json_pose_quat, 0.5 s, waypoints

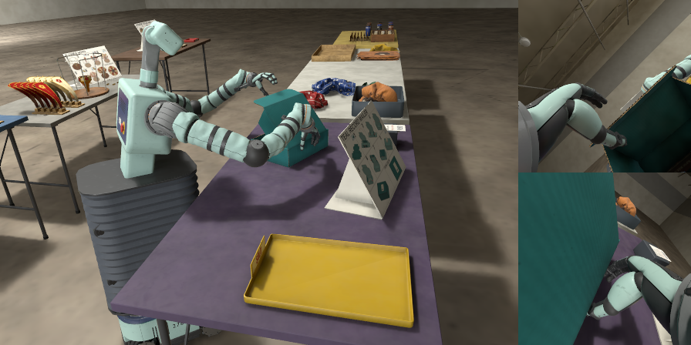R 648 -212 61, -7 21 -97, 94 33 0, 57, tips 13 4 105, 17 74 105, 3 74 105. L 608 30 253, 25 -80 -55, -17 53 -83, 64, tips 13 0 104, 17 -76 106, 4 -78 105. Base. Camera -165 -1576 698, 36 83 -43, 90 -42 -6
{"right": {"position": [0.648, -0.212, 0.061], "rotation": [0.092, -0.575, -0.811, -0.065], "gripper": 0.057, "thumb": [0.013, 0.004, 0.105], "index": [0.017, 0.074, 0.105], "middle": [0.003, 0.074, 0.105]}, "left": {"position": [0.608, 0.030, 0.253], "rotation": [0.070, -0.133, 0.871, -0.467], "gripper": 0.064, "thumb": [0.013, 0.000, 0.104], "index": [0.017, -0.076, 0.106], "middle": [0.004, -0.078, 0.105]}, "base": [0.000, 0.000, 0.000]}

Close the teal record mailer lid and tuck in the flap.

{"right": {"position": [0.648, -0.212, 0.060]}, "left": {"position": [0.600, -0.023, 0.293], "rotation": [0.065, -0.175, 0.923, -0.335], "gripper": 0.058, "thumb": [0.013, -0.004, 0.105], "index": [0.017, -0.074, 0.105], "middle": [0.004, -0.074, 0.105]}}
